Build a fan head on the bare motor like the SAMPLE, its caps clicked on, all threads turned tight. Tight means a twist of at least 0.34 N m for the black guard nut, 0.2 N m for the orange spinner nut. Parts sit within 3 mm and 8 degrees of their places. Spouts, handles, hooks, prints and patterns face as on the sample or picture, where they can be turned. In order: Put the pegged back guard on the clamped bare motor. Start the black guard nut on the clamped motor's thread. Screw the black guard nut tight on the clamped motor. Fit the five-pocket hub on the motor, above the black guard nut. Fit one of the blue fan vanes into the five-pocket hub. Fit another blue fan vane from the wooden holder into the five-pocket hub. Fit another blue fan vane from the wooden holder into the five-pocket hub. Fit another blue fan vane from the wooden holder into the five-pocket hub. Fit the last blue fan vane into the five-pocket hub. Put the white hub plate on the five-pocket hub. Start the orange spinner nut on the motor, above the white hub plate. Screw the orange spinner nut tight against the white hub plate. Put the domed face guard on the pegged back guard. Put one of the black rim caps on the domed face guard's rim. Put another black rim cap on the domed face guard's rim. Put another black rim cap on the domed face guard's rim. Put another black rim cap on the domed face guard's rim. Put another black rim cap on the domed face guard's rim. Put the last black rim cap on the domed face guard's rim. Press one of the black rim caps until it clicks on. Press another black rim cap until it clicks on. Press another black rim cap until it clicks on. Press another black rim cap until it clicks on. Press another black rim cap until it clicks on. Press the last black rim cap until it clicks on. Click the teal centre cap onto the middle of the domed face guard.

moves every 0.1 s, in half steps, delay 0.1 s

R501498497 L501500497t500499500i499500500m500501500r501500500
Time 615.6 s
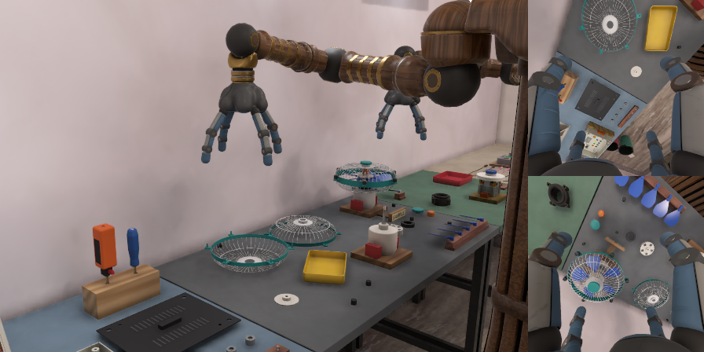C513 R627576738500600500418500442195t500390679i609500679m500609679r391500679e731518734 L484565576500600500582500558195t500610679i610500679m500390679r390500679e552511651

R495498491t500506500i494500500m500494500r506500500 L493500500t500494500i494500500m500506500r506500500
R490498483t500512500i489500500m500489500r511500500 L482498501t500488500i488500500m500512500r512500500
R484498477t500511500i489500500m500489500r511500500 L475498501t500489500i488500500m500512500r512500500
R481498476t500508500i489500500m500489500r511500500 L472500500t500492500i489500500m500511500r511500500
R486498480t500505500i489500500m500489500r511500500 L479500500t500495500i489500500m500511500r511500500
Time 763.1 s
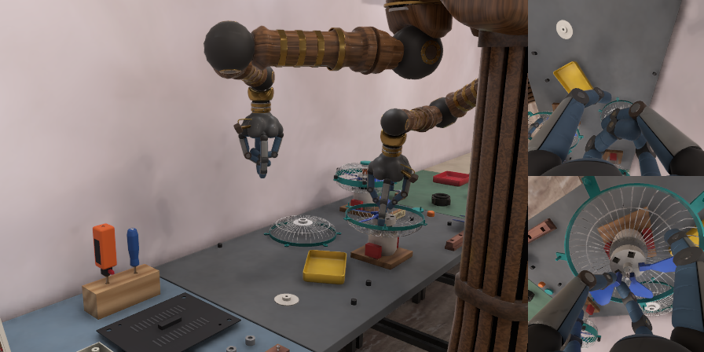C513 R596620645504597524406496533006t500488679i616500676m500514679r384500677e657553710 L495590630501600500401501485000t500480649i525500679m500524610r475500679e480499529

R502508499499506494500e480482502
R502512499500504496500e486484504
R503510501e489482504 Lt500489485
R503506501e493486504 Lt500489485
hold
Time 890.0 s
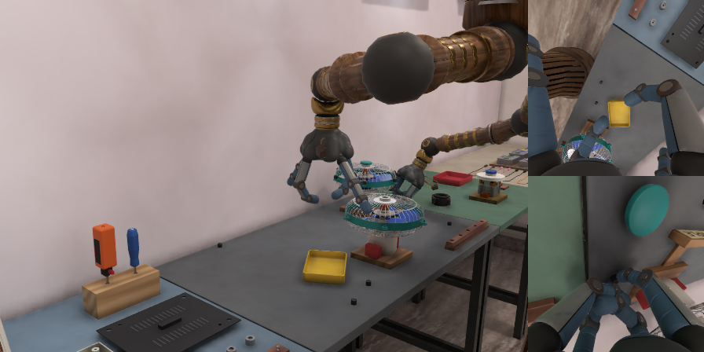C513 R637660780449585491416448485000t500520647i515500679m500478612r485500679e734562710 L535590550501600500416501446044t500532663i646500657m500468663r354500657e550507447

hold
hold
R502490499
R504480500
R520460502e523478507
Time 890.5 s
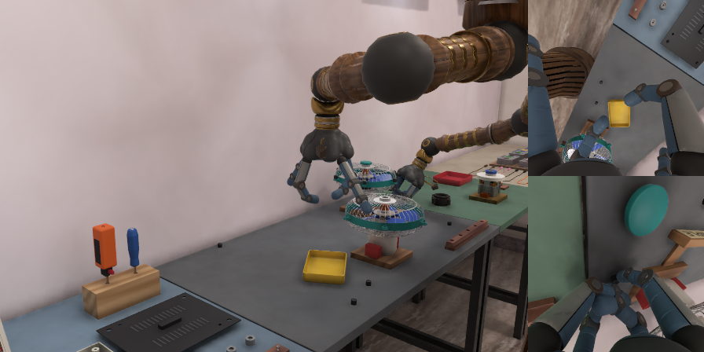C513 R637659780449585491416448485000t500520647i515500679m500477611r485501679e735562710 L535590550501600500416501446044t500532663i646500657m500468663r354500657e550507447

R534438503e541468506
R551416507e555460503
R559400505e559456502
R558392496500494500500e562450499
R548392479499488498500e559446498
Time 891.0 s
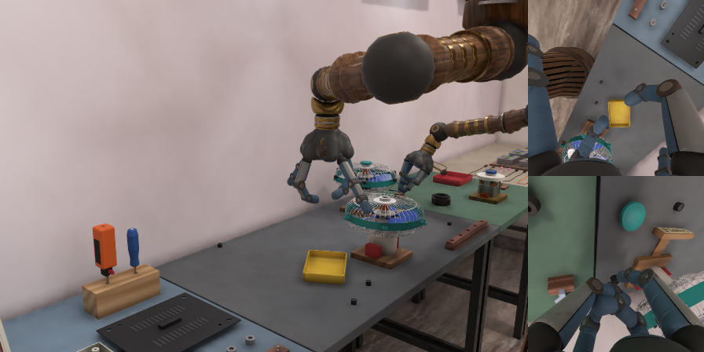C513 R649638781449585491416448484000t500520647i515500679m500477612r485501679e752550710 L535590550501600500416501446044t500532663i646500657m500468663r354500657e550507447

R523402449500480496500
R497418420501472495500
R470446402503468494500e515470505
R453472393503466494500e495480512
R441488388500464496500e478490518
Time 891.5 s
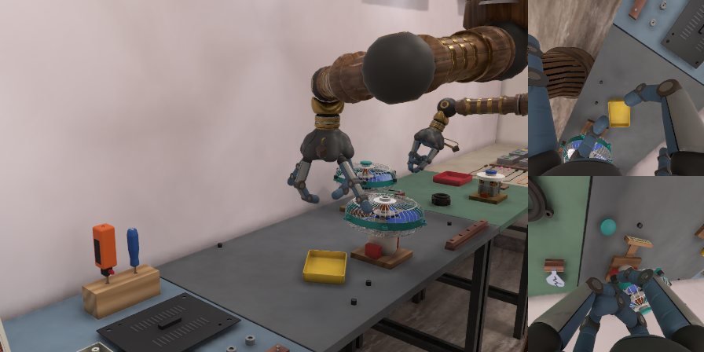C513 R650618763456588484419453465000t500520646i515500679m500477612r485501679e761540709 L535590550501600500416501446044t500532663i646500657m500468663r354500657e549507448

R440494389500464496500e468496521
R438498390500464496500e462498522
R438498390498466497500e456502524
R441496391497466499500e450502525
R441496391497466499500e445504525
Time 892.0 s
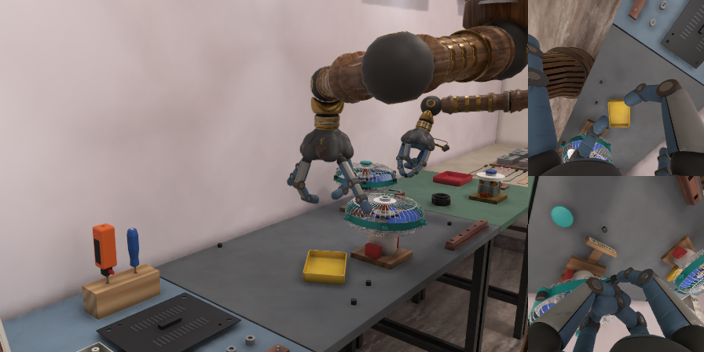C513 R635617736466590473431456442000t500520647i515500679m500477611r485501679e754539714 L535590550501600500416501446044t500532663i646500657m500468663r354500657e549507448

R441496391497466499500e438508525
R439498392496466500500e431510524
R440498394494466501500e427512522
R442498393494468501500e425514518
R442496393493468504500e419516515
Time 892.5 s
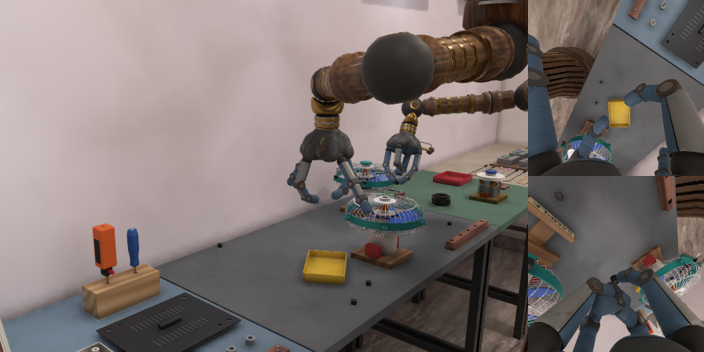C513 R617616704478589460455454423000t500520646i515500679m500477612r485501679e733542721 L535590550501600500416501446044t500532663i646500657m500468663r354500657e549507448

R443496394493468504500e412518512
R446496400493468504500e412518508
R450498411493472504500e419518504
R463498433494480506500e440514500
R480498458496488505500e462510499
